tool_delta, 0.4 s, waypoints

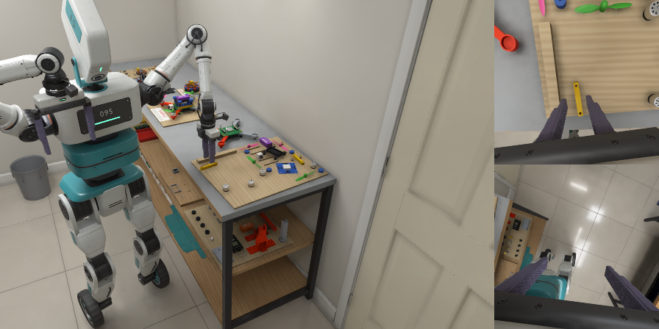R -526 617 1054, 0 100 0, -74 0 -67, 128. L -145 963 1539, 0 100 0, 58 0 -81, 42. Base. Camera 1020, 2 54 84, 100 -3 0

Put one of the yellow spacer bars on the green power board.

R500500500 L496504501500500500500 B500500500
